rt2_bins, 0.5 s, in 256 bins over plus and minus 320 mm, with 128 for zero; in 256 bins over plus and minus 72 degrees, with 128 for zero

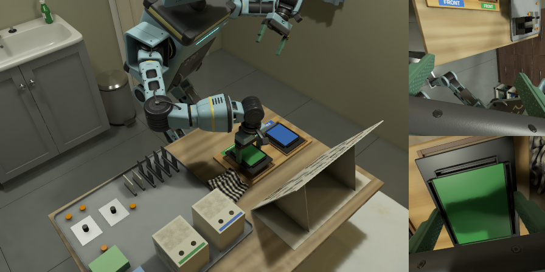R 558 -306 62, -1 -1 -100, -26 -97 1, 93. L 411 100 265, 0 -74 -68, -51 -58 63, 110. Base. Camera 971 -1123 1029, -43 57 -69, 82 57 -4

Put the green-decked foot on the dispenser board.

0 129 127 123 128 127 127 65 128 128 128 128 128 128 0 128 128 128
